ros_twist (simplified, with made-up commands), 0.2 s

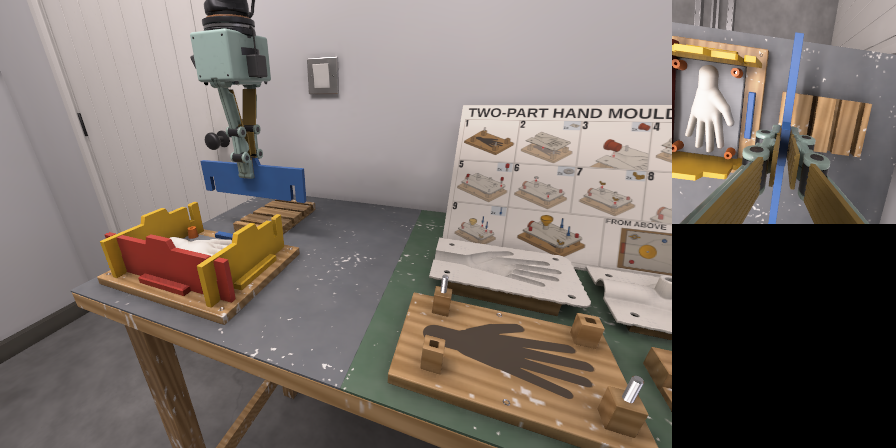R 837 139 157, 0 0 -100, 78 -63 0, 9. Camera 164 131 308, 88 -24 -41, -27 -96 -2

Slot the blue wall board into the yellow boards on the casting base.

twist: {linear: {x: -0.038, y: 0.028, z: 0.024}, angular: {x: 0.00, y: 0.00, z: 0.00}}
gripper: {position: 0.000}
